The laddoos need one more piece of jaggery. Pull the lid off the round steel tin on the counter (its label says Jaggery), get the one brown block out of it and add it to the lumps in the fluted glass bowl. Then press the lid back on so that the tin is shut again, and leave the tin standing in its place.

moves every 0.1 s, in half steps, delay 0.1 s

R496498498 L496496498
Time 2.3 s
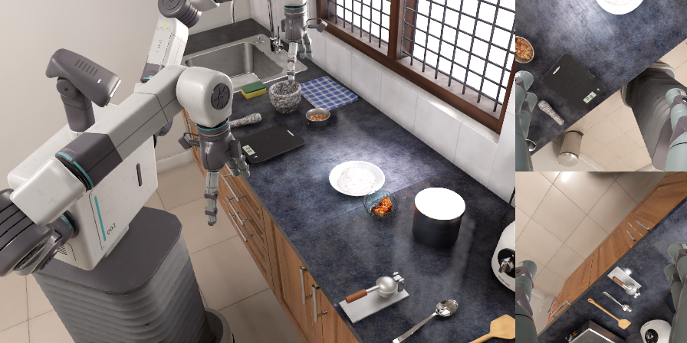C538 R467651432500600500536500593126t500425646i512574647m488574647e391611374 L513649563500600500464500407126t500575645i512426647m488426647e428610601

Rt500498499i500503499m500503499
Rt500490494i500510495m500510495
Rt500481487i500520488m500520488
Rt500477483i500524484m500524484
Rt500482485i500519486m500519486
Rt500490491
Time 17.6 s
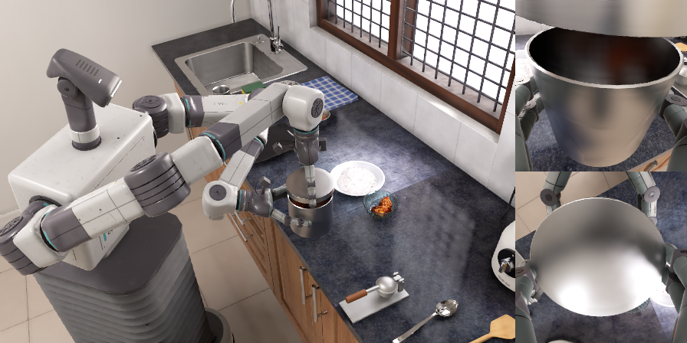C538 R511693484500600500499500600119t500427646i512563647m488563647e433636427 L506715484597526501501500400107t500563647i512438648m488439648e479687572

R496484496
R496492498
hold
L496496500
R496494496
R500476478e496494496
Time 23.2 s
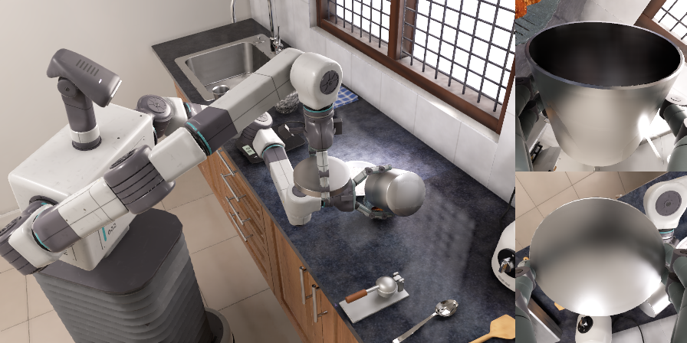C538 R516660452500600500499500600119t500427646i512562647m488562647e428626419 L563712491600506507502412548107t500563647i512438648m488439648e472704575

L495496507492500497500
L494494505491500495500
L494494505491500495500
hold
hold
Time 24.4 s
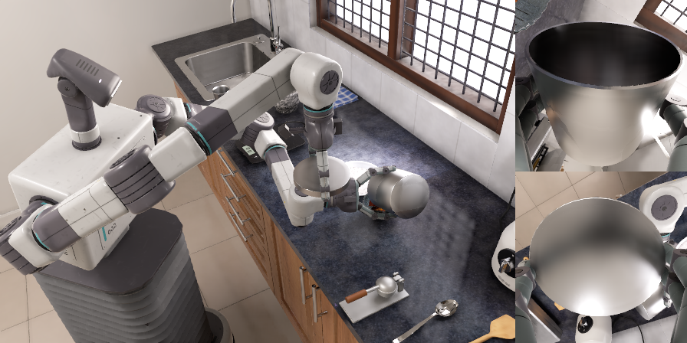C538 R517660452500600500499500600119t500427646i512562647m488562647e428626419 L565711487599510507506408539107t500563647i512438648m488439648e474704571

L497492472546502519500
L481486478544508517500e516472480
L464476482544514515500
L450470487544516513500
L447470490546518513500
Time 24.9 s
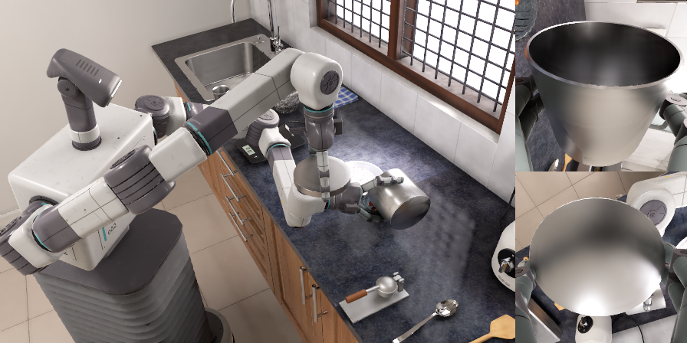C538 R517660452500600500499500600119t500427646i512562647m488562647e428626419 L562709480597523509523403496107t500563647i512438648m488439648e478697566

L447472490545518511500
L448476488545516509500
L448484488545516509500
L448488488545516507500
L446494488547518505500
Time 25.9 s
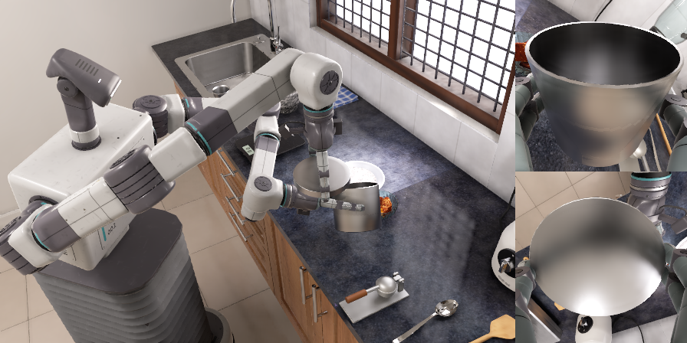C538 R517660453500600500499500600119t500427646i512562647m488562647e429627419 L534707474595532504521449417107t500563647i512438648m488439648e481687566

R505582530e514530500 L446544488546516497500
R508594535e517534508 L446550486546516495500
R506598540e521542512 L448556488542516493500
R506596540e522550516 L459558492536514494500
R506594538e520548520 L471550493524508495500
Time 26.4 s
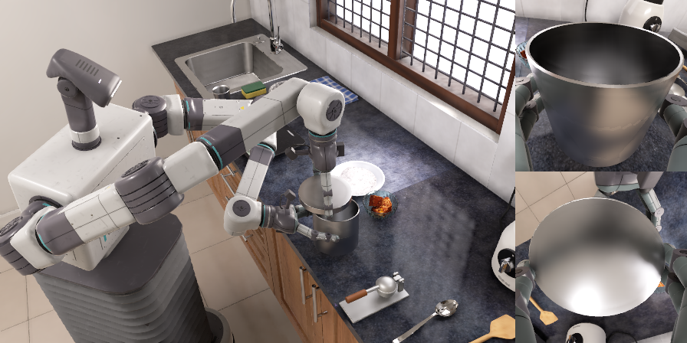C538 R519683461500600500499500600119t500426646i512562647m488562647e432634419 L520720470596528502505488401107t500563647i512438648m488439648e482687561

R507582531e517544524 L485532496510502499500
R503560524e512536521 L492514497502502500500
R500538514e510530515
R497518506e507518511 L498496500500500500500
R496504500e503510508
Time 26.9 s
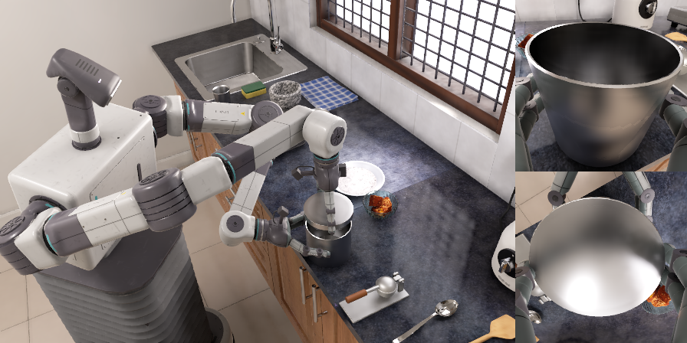C538 R521703469500600500499500600119t500426646i512562647m488562647e436643423 L516728469597526501501500400107t500563647i512438648m488439648e482689558

Re501506506
hold
hold
hold
hold
R498494498
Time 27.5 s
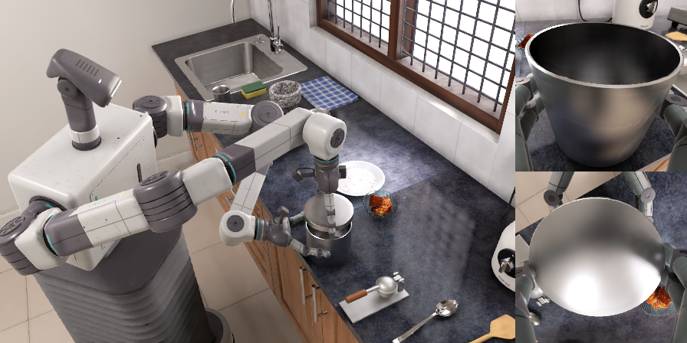C538 R521704470500600500499500600119t500426646i512562647m488562647e436644423 L516728469597526501501500400107t500563647i512438648m488439648e482689558

hold
Lt500460499i500535501m500530501
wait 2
R494512503
R492528505
R494532503
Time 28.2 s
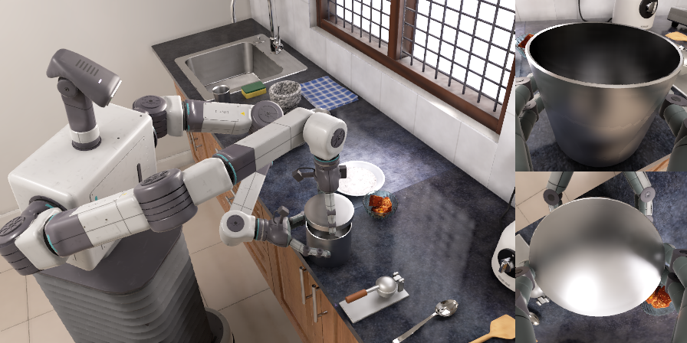C538 R521705470500600500499500600119t500426646i512562647m488562647e436644423 L516728469597526501501500400107t500563647i512438648m488439648e482689558

R496524498
R496518496
R496510498
R496504498
hold
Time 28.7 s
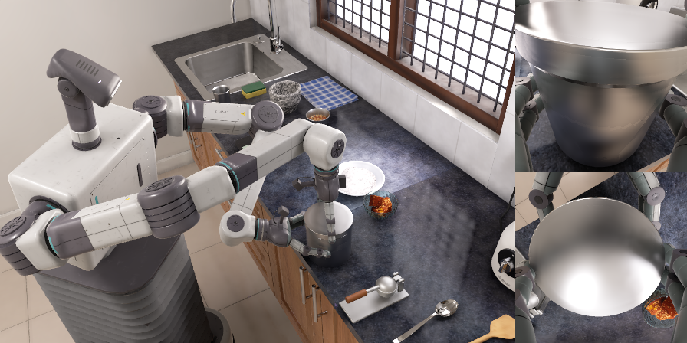C538 R521712470500600500499500600119t500426646i512562647m488562647e437647422 L516728469597526501501500400107t500563647i512438648m488439648e482689558

hold
hold
R496500498
R496506498
R496510498
R496510498e503508510
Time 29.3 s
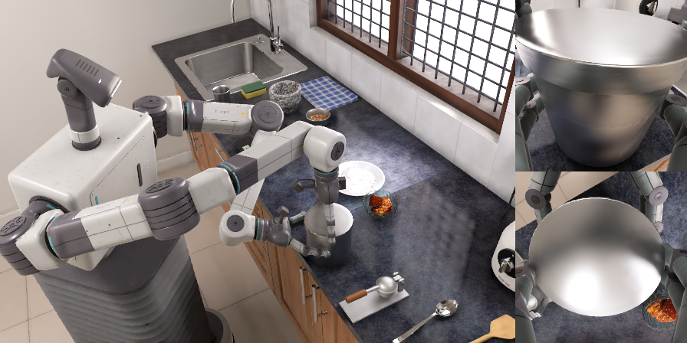C538 R521714470500600500499500600119t500426646i512562647m488562647e437648422 L516728469597526501501500400107t500563647i512438648m488439648e482689558

R496514498e503508510
R496516500t500538506m500464500
R496518498
R498520498
R498526498
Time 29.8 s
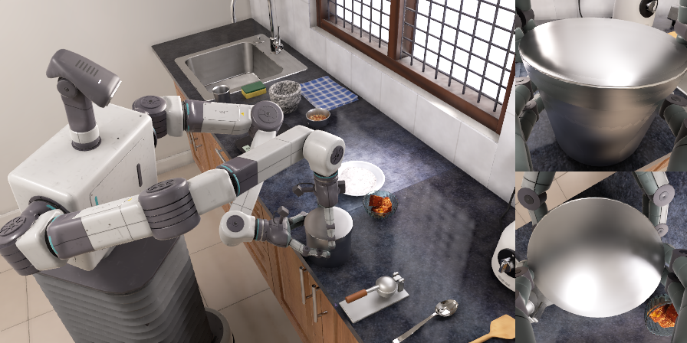C538 R521717471501600499499501600119t500425645i512561647m488561647e437649422 L516729470596526501501500400107t500563647i512438648m488439648e482689558

R498530496t500546506i500467500m500467500
hold
R498526496
R498516498
R498504498
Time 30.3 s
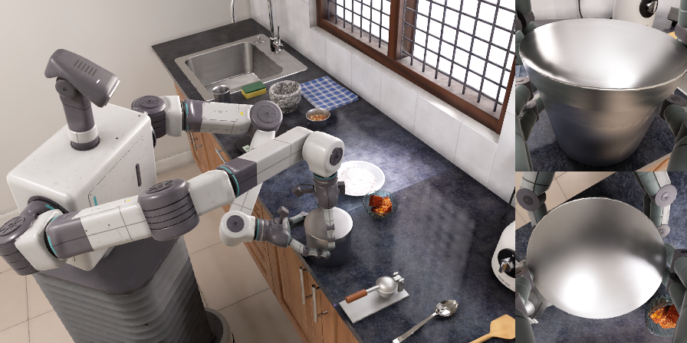C538 R521718470501600499499501600119t500426645i512562647m488562647e438649422 L516729470596526501501500400107t500563647i512438648m488439648e482690558

R498494498
R496486498
R494486499
hold
hold
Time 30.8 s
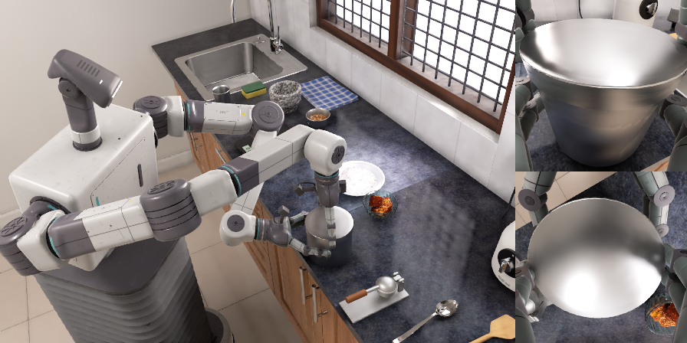C538 R521716470500600499499501600119t500426645i512562647m488562647e437649422 L516728469597526501501500400107t500563647i512438648m488439648e482689558

hold
R498498498t500534507i500475502m500475502
Rt500511504i500492502m500491502
Rt500499500i500501500m500501500
R496496500t500499500i500501500m500501500
Rt500499500i500501500m500501500
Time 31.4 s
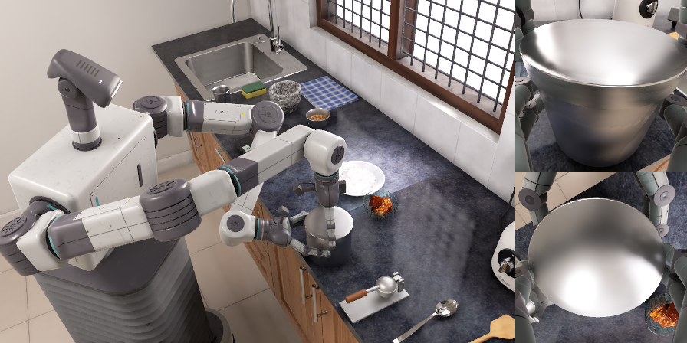C538 R521717470500600500499500600124t500423645i512564647m488564647e437649422 L516728469597526501501500400107t500563647i512438648m488439648e482689558

Rt500499500i500502500m500502500
Rt500496499i500507500m500507500
R496492498t500491495i500514497m500514497
R496470496t500489493i500516495m500516495e497490510
R495446492t500494495
R487434477t500500499i500506497
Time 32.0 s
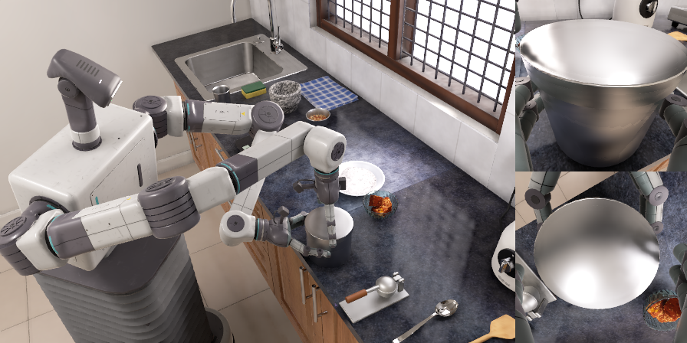C538 R521712470500600500499500600126t500413639i512579644m488579643e437647422 L516728469596526501501500400107t500564647i512438648m488439648e482689558

R479432454t500503502 L498492498
R470434433e482460442 L502464498
R465434419t500502501e474458430 L508436499
R463436416e468462429 L525424503500502498500
R465440419e467470437 L543430507500504500500
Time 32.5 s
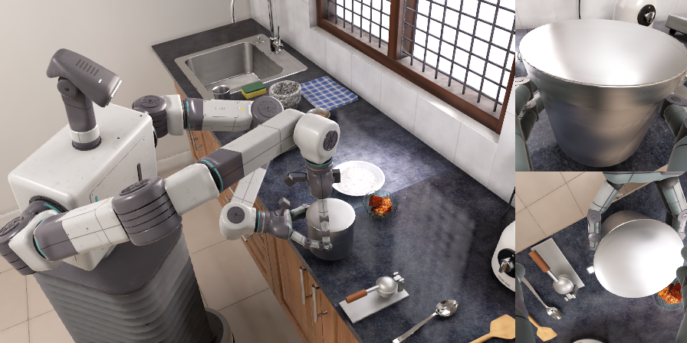C538 R515695455501600500499500600126t500416640i512583642m488583642e432636408 L518720469597526501501500400107t500564647i512438648m488439648e483686559

R467436419e468472443 L570448512500504500500
R467440423e470480449 L588474512500506500500
R473450435e473486459 L600490515500508498500
R479464452e479492472 L604496515500508498500
R487478475 L604496515500508500500
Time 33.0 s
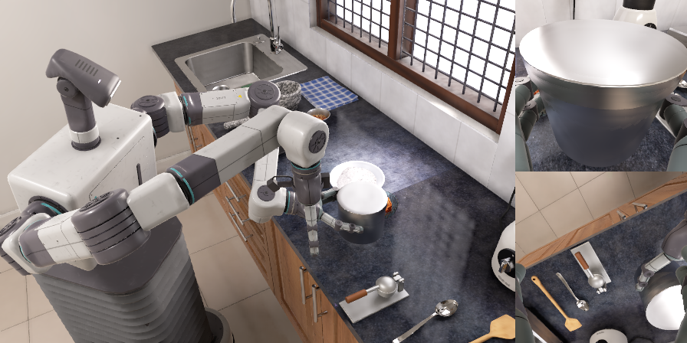C538 R508680435500600500499500600126t500416640i512583642m488583642e422628391 L541711473596526496495500400107t500564647i512438648m488439648e482678568

L604498517500510500500
L606494516500510498500
L606496516500508498500
L602496515500508500500
L596500514500508500500
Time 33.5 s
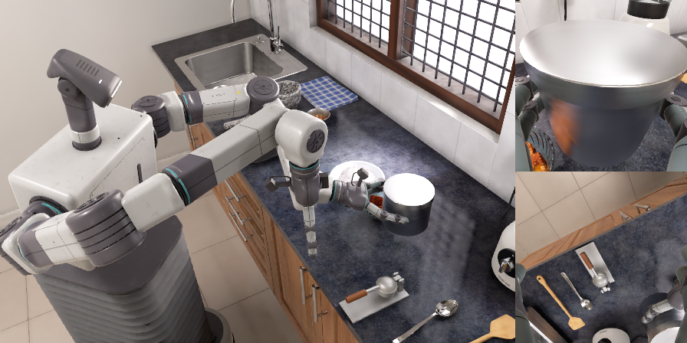C538 R507679433500600500499500600126t500416640i512583642m488583642e420627390 L571712477596526488488500401107t500564647i512438648m488439648e481676572

L582510511500506498500
L555522506500506498500
L533530504500504500500
L518534502
L508540499
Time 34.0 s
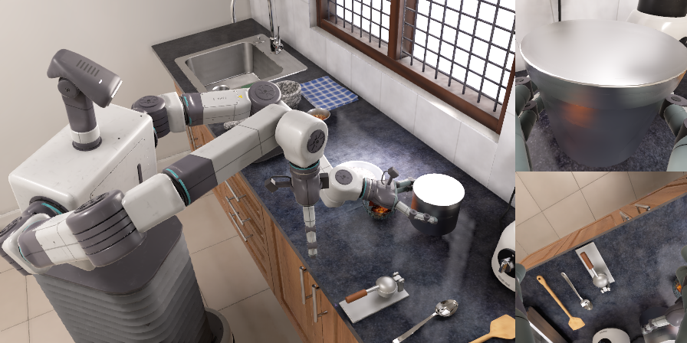C538 R507679433500600500499500600126t500416640i512583642m488583642e420627390 L588718480595526484483500401107t500564647i512438648m488439648e482678568

L504540500
L502538500
L502530500
L500514500
L498500500
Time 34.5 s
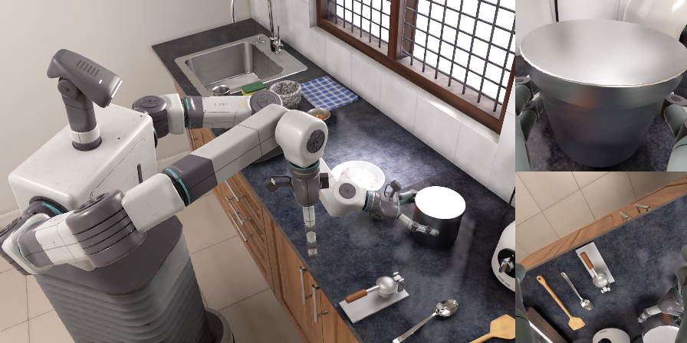C538 R507679433500600500499500600126t500416640i512583642m488583642e420627390 L590729480595526484483500401107t500564647i512438648m488439648e482684565

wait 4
Lt500480502i500518502m500515501
Lt500499500i500500501m500500501
Lt500501500i500499500m500499500
Lt500501500i500499500m500498500
Lt500501500i500499500m500499500
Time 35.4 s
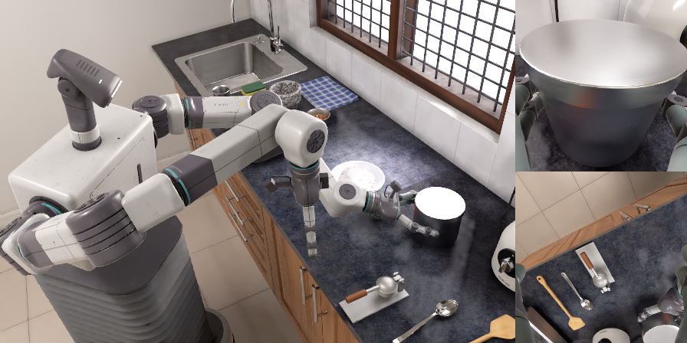C538 R507679433500600500499500600126t500416640i512583642m488583642e420627390 L590729480595526484483500401112t500566646i512436648m488437648e482684565

Lt500502500i500498500m500498500
Lt500509500i500492500m500492500
Lt500509499i500492499m500492499
Lt500505499i500494499m500493499
hold
hold
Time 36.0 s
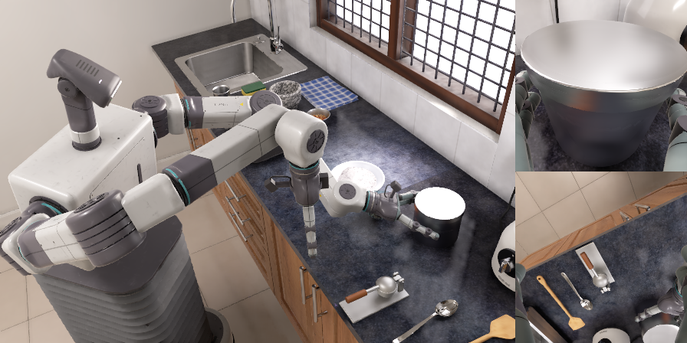C538 R507679433500600500499500600126t500416640i512583642m488583642e420627390 L590728480595526484483500401126t500575646i512427647m488427647e482684565

hold
Li500499500
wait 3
L486490502
L468482504
L454474507e497482525
L447468508
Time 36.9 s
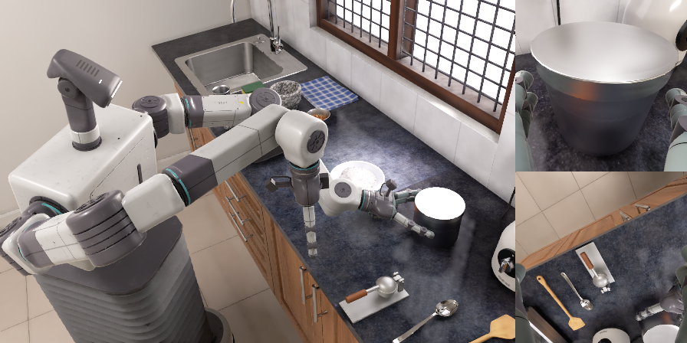C538 R507679433500600500499500600126t500416640i512583642m488583642e420627390 L586727481595526484483500401126t500575646i512426647m488426647e482683567

L443464508
L439458509
L439450511
L441444511
L447448508
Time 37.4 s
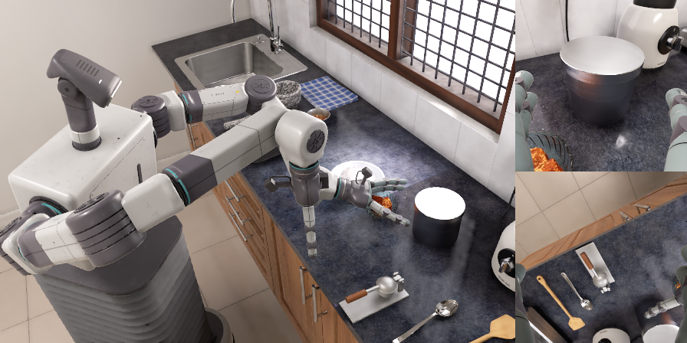C538 R507679433500600500499500600126t500416640i512583642m488583642e420627390 L570716484595526483483500401126t500575646i512426647m488426647e479678578

L456458505
L472472503
L488486501
hold
hold
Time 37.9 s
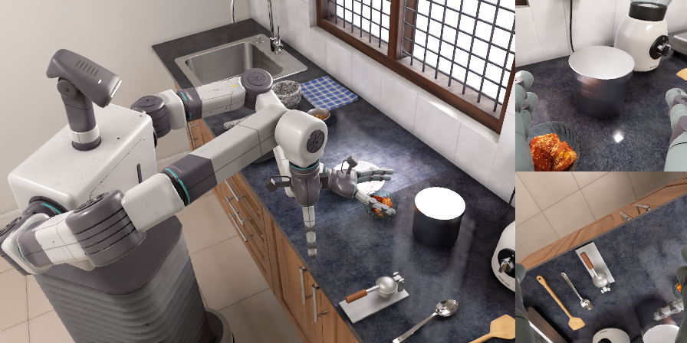C538 R507679433500600500499500600126t500416640i512583642m488583642e420627390 L563708485595526484483500401126t500575646i512426647m488426647e477675583

hold
hold
hold
hold
hold
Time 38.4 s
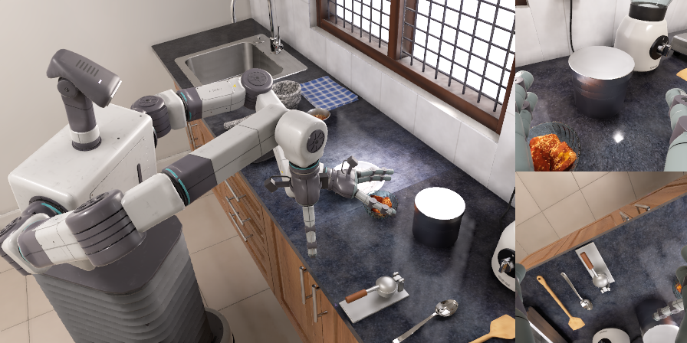C538 R507679433500600500499500600126t500416640i512583642m488583642e420627390 L563708485595526484483500401126t500575646i512426647m488426647e477675583

hold
hold
hold
hold
hold
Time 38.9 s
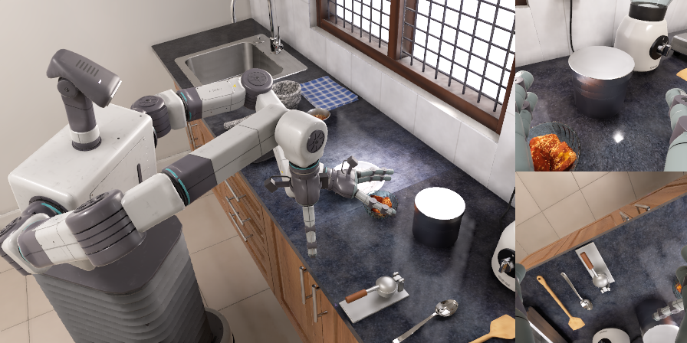C538 R507679433500600500499500600126t500416640i512583642m488583642e420627390 L563708485595526484483500401126t500575646i512426647m488426647e477675583

done
